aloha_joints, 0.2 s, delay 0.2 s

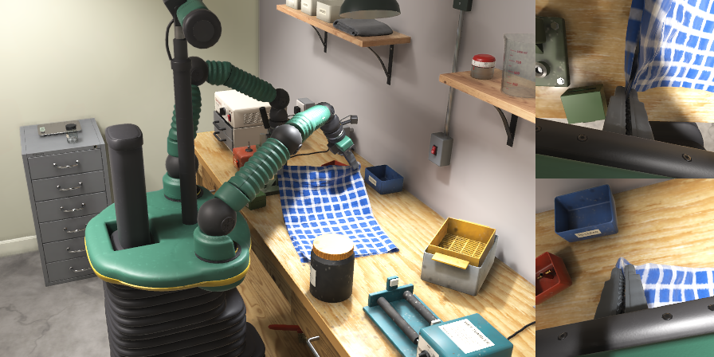R joints -18 55 38 51 -54 58 53, 678 142 1062, 54 7 -84, 5 -100 -5, 5. L joints 15 4 16 115 0 60 -10, 408 193 1060, 1 -2 -100, -18 -98 2, 3. Torso joints 636. Base. Camera -355 -1656 1964, 33 84 -42, 93 -36 0
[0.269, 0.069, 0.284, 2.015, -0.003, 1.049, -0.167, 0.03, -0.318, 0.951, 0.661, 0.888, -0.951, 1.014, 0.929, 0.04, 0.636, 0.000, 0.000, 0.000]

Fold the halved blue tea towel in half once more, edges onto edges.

[0.204, 0.030, 0.336, 1.953, 0.116, 1.168, -0.097, 0.00, -0.213, 0.879, 0.691, 0.861, -0.820, 1.197, 0.829, 0.00, 0.636, 0.000, 0.000, 0.000]
